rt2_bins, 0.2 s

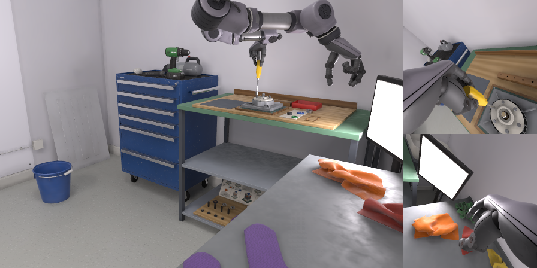R 380 -401 1121, 0 0 -100, 98 -18 0, 53, tips 15 13 124, 24 81 125, 5 81 126, -11 40 66, -27 38 59. L 398 448 1112, 2 2 -100, 18 -98 -2, 21, tips 15 -25 124, 22 -61 125, 5 -61 124, -12 -43 55, -28 -40 51. Base. Camera -215 -1330 1243, 15 95 -29, 99 -15 1

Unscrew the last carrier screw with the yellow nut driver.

0 128 128 128 128 128 128 114 128 128 128 128 128 128 128 128 128 128 128 128 128 128 128 128 128 128 128 128 36 239 128 128 128 128 128 128 128 128 128 128 128 128 128 128 128 128 128 128
